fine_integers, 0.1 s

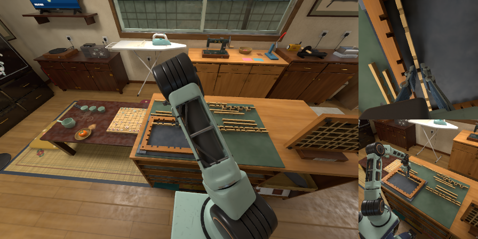R 543 202 48, 0 0 -100, -100 0 0, 16. Base. Head 5 48. Camera -1 142 695, 67 6 -74, 9 -100 0
54320,20155,4770,-22237,22140,-21,1596,0,0,0,870,8333

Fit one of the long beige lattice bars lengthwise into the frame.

54313,20147,4772,-22243,22143,-21,2023,-8,-17,0,882,8331
